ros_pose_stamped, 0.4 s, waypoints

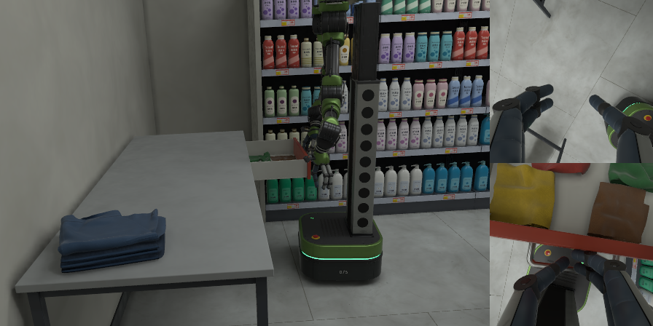R 196 1 752, 37 4 -93, 35 -93 10, 3, tips 0 -11 146, 12 8 146, -12 10 147. L 181 721 805, -1 23 -97, 45 -86 -21, 53, tips 0 36 146, 12 -35 147, -12 -35 147. Base. Camera 355 2466 1452, 8 -95 -30, -100 -7 -4
right_pose: {position: {x: 0.1961, y: 0.0007, z: 0.7522}, orientation: {x: 0.964, y: 0.184, z: 0.190, w: 0.014}}
right_gripper: {position: 0.0033}
right_thumb: {thumb_x: 0.0000, thumb_y: -0.0111, thumb_z: 0.1459}
right_index: {index_x: 0.0115, index_y: 0.0083, index_z: 0.1457}
right_middle: {middle_x: -0.0115, middle_y: 0.0101, middle_z: 0.1466}
left_pose: {position: {x: 0.1806, y: 0.7207, z: 0.8053}, orientation: {x: -0.965, y: -0.233, z: -0.021, w: 0.115}}
left_gripper: {position: 0.0534}
left_thumb: {thumb_x: 0.0000, thumb_y: 0.0357, thumb_z: 0.1459}
left_index: {index_x: 0.0115, index_y: -0.0348, index_z: 0.1467}
left_middle: {middle_x: -0.0115, middle_y: -0.0347, middle_z: 0.1471}
base: {forward: 0.0000, left: 0.0000, turn_left: 0.000}

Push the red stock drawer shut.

right_pose: {position: {x: 0.2503, y: 0.0080, z: 0.7525}, orientation: {x: 0.960, y: 0.162, z: 0.229, w: 0.010}}
right_gripper: {position: 0.0049}
right_thumb: {thumb_x: 0.0000, thumb_y: -0.0110, thumb_z: 0.1459}
right_index: {index_x: 0.0115, index_y: 0.0125, index_z: 0.1477}
right_middle: {middle_x: -0.0115, middle_y: 0.0094, middle_z: 0.1459}
left_pose: {position: {x: 0.1807, y: 0.7208, z: 0.8052}, orientation: {x: -0.965, y: -0.233, z: -0.020, w: 0.116}}
left_gripper: {position: 0.0539}
left_thumb: {thumb_x: 0.0000, thumb_y: 0.0352, thumb_z: 0.1459}
left_index: {index_x: 0.0115, index_y: -0.0345, index_z: 0.1468}
left_middle: {middle_x: -0.0115, middle_y: -0.0351, middle_z: 0.1471}
base: {forward: 0.0003, left: 0.0000, turn_left: 0.000}
